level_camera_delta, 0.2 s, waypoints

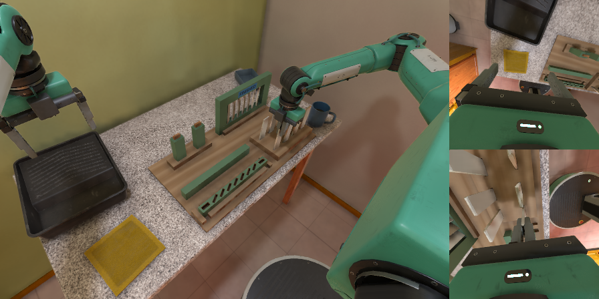R 225 578 626, 0 100 0, 69 0 -72, 4. L -329 349 349, 0 100 0, 69 0 72, 110. Camera 701, 2 74 68, 100 -3 0

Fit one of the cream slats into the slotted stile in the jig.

R500500500500500500496 L500500500500500500500
